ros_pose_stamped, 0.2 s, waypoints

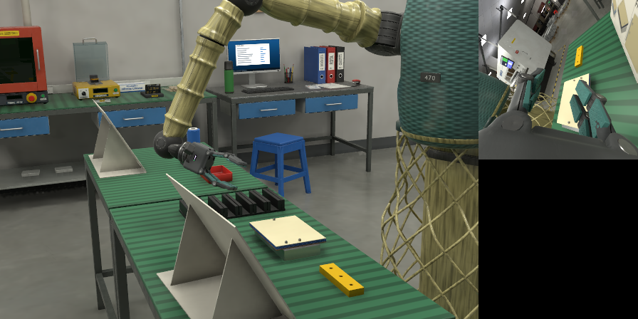R 686 -336 1010, -22 93 -29, 38 -19 -90, 59. Base. Camera 1854 771 1468, -71 -66 -25, -68 74 -2
pose: {position: {x: 0.6861, y: -0.3356, z: 1.0098}, orientation: {x: -0.772, y: -0.225, z: -0.031, w: 0.594}}
gripper: {position: 0.0592}
base: {forward: 0.0000, left: 0.0000, turn_left: 0.000}

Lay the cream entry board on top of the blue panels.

finished: true
